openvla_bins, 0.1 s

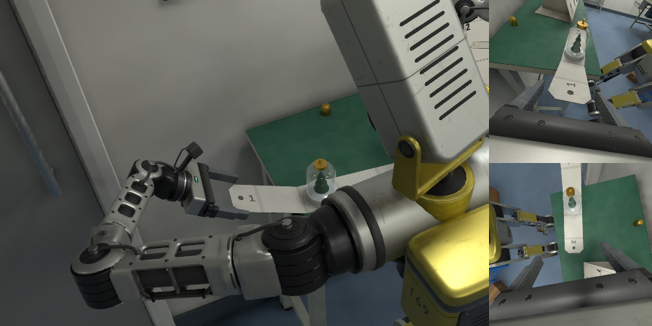R 333 -126 1204, -28 78 56, -38 -63 68, 110. L -16 70 1281, 87 19 46, 22 68 -70, 96. Base. Camera 1024, -12 -69 -71

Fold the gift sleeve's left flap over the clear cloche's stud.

128 128 128 128 128 128 255 128 128 128 128 128 128 215 128 128 128
